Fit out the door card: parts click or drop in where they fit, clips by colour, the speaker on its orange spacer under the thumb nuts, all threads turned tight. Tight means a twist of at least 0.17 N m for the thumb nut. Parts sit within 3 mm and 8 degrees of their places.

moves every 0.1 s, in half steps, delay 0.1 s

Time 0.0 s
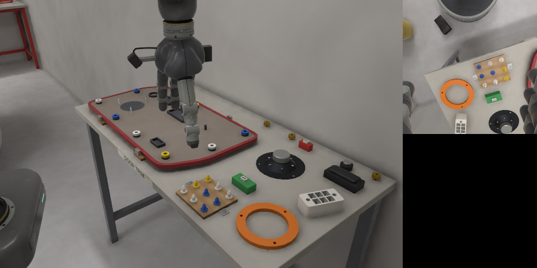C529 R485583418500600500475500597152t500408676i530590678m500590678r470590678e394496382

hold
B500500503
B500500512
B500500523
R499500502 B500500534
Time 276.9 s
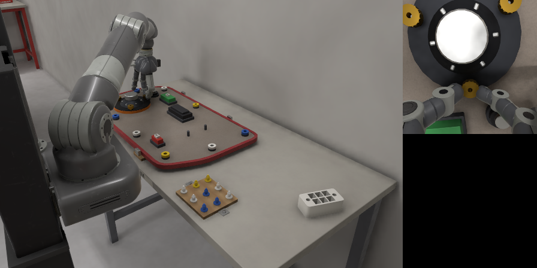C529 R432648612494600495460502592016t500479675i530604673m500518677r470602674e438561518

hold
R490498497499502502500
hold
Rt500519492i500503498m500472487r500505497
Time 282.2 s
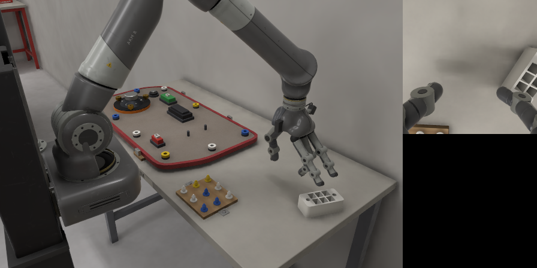C529 R558640456502600499559498419077t500449676i530625657m500549678r470625657e477514451

R556508433497536501500
R553512436498534499500
R546516443501528498500
R533520459501520498500
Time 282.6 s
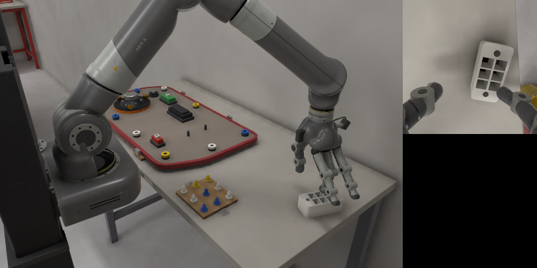C529 R571642441500600497535498406077t500449676i530625657m500549678r470625657e487521450

R520520477498512499500
R509512492
hold
hold
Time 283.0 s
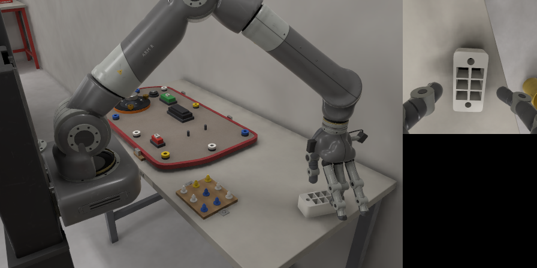C529 R576646435500600497525497403077t500449676i530625657m500549678r470625657e492526449

hold
R498512499t500504500m500496500
R498524499500502500500t500505500m500495500
R498528499m500495500
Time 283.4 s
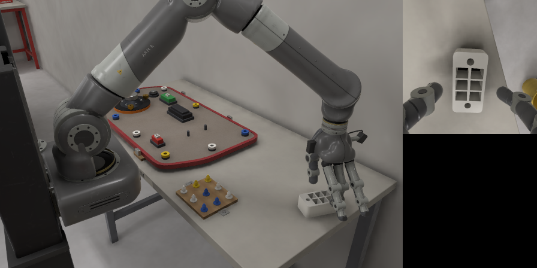C529 R576647435500600497525497403076t500449676i530625657m500549678r470625657e492526449

R499526502t500505500m500495500
R499524502t500505500m500495500
R500518500t500505500m500495500
R500510500t500505500m500495500
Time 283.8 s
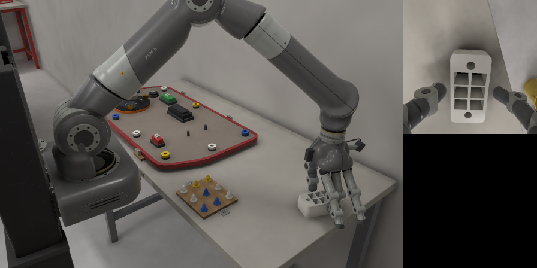C529 R575653435500600497524497403064t500455676i530625657m500543678r470625657e494529449

R500504500t500505500m500495500
R500502500t500505500m500495500
Rt500505500m500495500
Rt500505500m500495500
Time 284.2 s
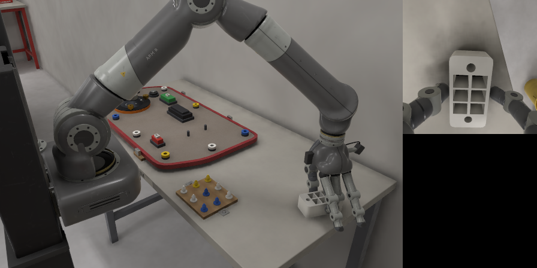C529 R575655435500600497524497403054t500460676i530625657m500537678r470625657e495529449

Rt500505499m500493499r500499501
Rt500515496i500494505m500476493r500494505
R500498500t500526492i500493506m500461485r500493506
R497486501t500529490i500493506m500457482r500492506
R494472506t500530490i500492506m500456482r500492506
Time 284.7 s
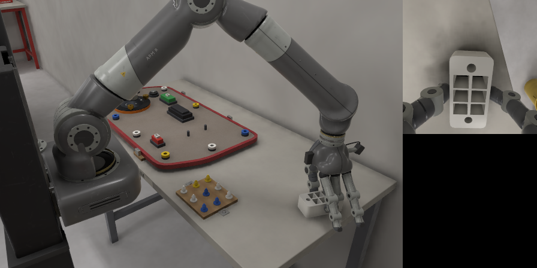C529 R575654435500600497524497403047t500463676i530619661m500534678r470619661e495529449

R480468523500496500500i500492506r500492506
R464470544500494500500i500492506r500492505
R448474560500494500500i500492505r500492505
R439480571500492500500i500492505r500492505
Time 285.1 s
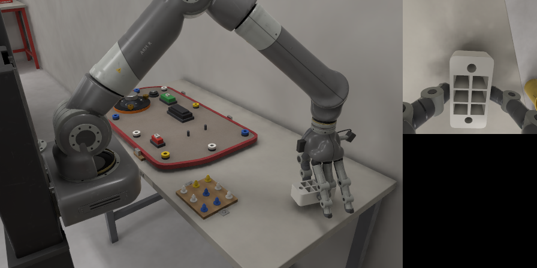C529 R570648442501600497527497404047t500464675i530611668m500534678r470610668e489524451

R434486575500492500500i500492505r500492505
R435488578499492502500i500492504r500492505
R433488577499492502500r500492504
R433490577500490500500
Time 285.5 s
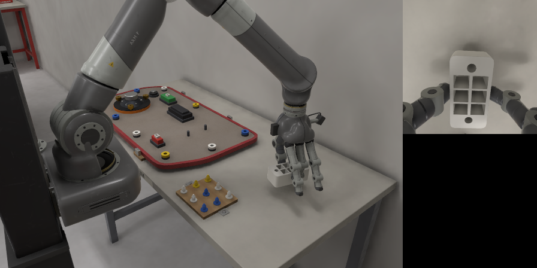C529 R555645459501600497533497406047t500464675i530601674m500534678r470600674e477516456

R433490577502490501500i500495502
R435490578501492503500r500497501
R434490580499492502500
R432492579499492502500
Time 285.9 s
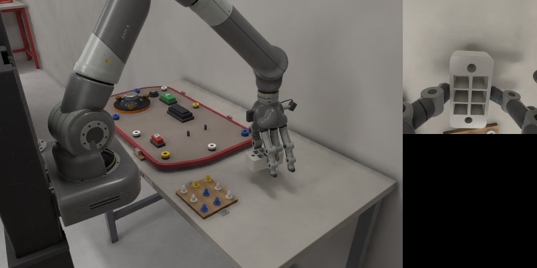C529 R540642476501600497539497408047t500464675i530595676m500534678r470595676e466511460

R433490577502490501500
R433490577502490501500
R435490578499492502500
R433490577499492502500
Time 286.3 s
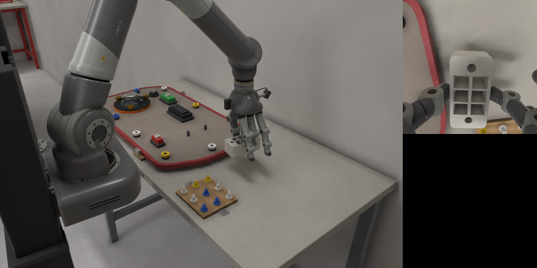C529 R525640494502600498546497411047t500464675i530595676m500534678r470594676e456508463

R435490578502490501500
R433490577502490501500
R433490577500492500500
R435492578500492500500
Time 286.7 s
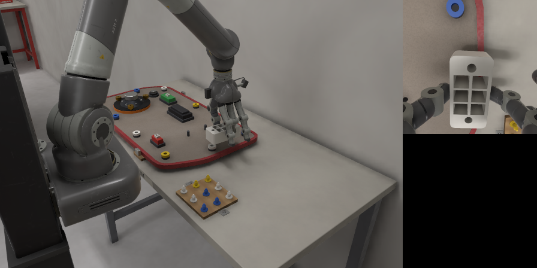C529 R510638512502600498552497414047t500464675i530595676m500534678r470594676e449507466

R433494577502492501500
R435496574501492503500
R444500567500492500500
R454508557500492500500
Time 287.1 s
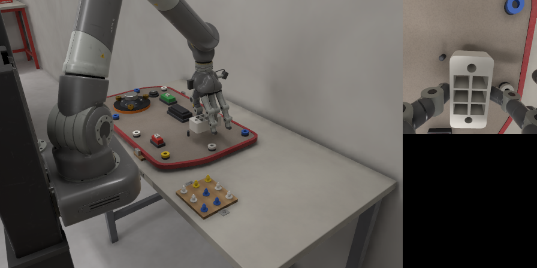C529 R496637528501600498557497418047t500464675i530595676m500534678r470594676e443508470

R468514537
R482516520502498501500
R492510509
hold
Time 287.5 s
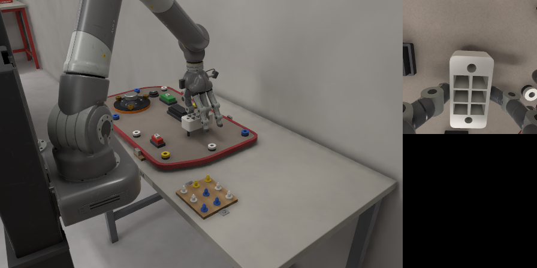C529 R490640536501600498559497420047t500464675i530595676m500534678r470594676e441510475

hold
hold
R500504500
R499512502498500499500
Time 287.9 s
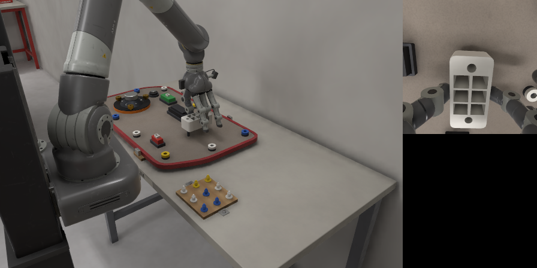C529 R490640536501600498559498420047t500464675i530595676m500534678r470594676e442510476

R499516502
R500518500
R501518498
R500518500
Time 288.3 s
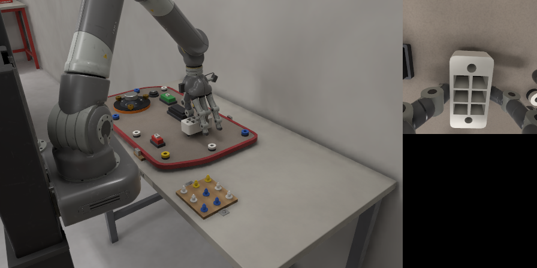C529 R489644536502600497559497420047t500464675i530595676m500534678r470594676e442512478

R500518500
R500514500
R500508500
R501504498
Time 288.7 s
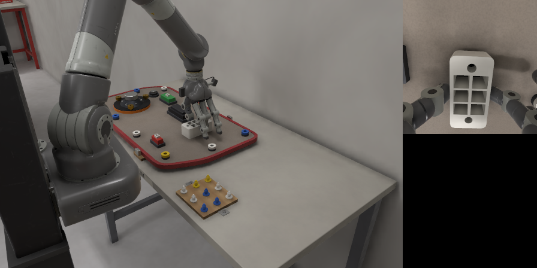C529 R489648537502600497559497420047t500464675i530595676m500534678r470594676e443513480

hold
R500500500
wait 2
Rt500515496m500476493
Rt500501500m500499500
R500498500t500498500m500501500
Rt500497500m500502500
R501490498t500497500m500503500
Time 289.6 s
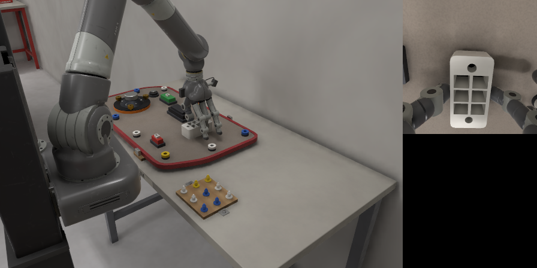C529 R489648537502600497559497420051t500462676i530595676m500536678r470594676e443513480

R501480498t500493500i500509496m500507500r500509496
R500470500t500493500i500517491r500519489
R500462500t500495500i500517490m500504500r500520489
R500466500t500498500i500516489r500518488
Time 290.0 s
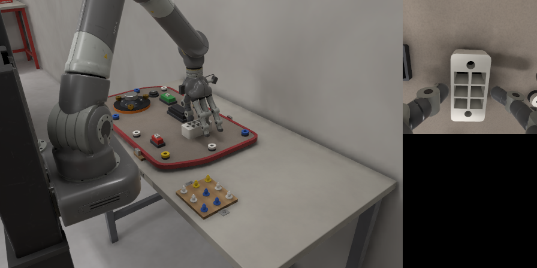C529 R489644536502600497559497420062t500457676i530603673m500542678r470602673e442512478

R498474499i500514489r500513490
Ri500511492r500508493
R500498500i500507494r500506495
Ri500503497
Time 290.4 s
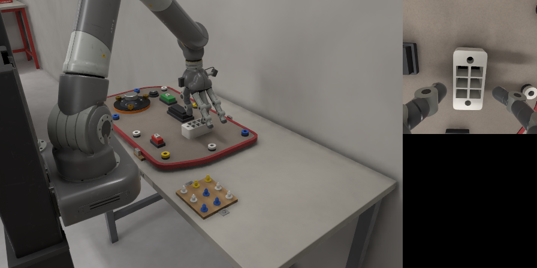C529 R489638536502600497559497420064t500455676i530621660m500543678r470621660e441510475

R500500500
R499498497t500504500i500503497m500496500
R501494489500502500500t500512500m500488500
R503490474500506500500m500488500
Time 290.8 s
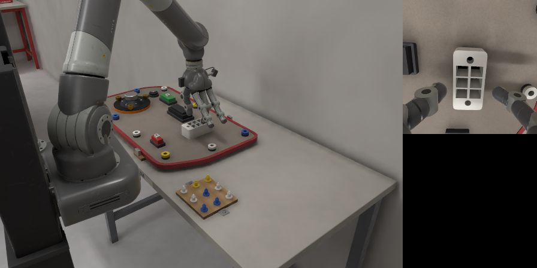C529 R489638536502600497559497420064t500455676i530619662m500542678r470625657e441510475

R507488456500510500500t500512500m500489500
R508490438498512499500t500507499i500503497m500490498r500498501
R510494423498516499500t500502500i500504496m500497500r500500499
R512498410497520498500t500506499i500504497m500491498r500499501
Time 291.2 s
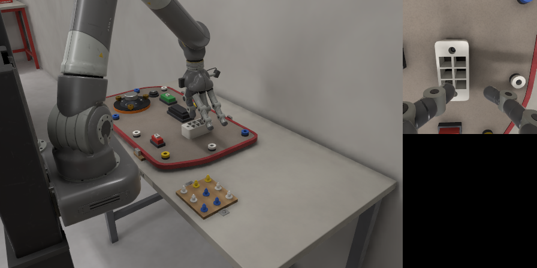C529 R491636527502600497554496416037t500468676i530620661m500529678r470624658e440506469

R514498402496520500500t500515496i500501499m500479493r500496504
R514498402496520500500t500503500i500504496m500496499r500500501
R512500401497520498500t500497501i500503497m500508502r500501499
R512500401497522498500r500503497
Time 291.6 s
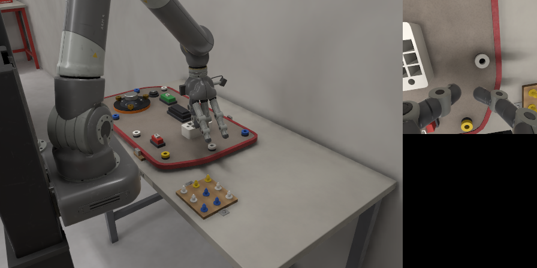C529 R493636506502600495540494409014t500477674i530621660m500514674r470622660e439501458

R512502401496522500500
R514506402496520500500
R514514407496520500500
R512522410496520500500
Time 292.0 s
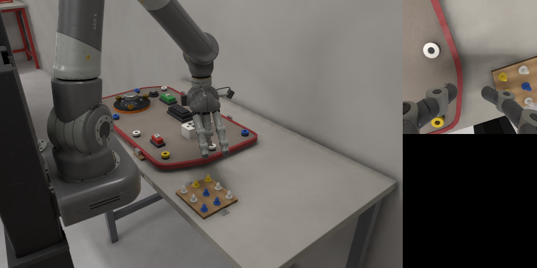C529 R496636484502600493525493403033t500470676i530624657m500527678r470624657e438498447

R509532427496516500500
R506538448497510498500
R503538470498506499500
R501532487
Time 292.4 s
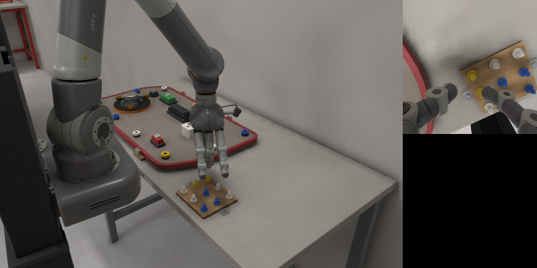C529 R498643467501600491513491401034t500470676i530624657m500527678r470625657e440499446

R500518496
R500504500498500499500
R500500500
hold
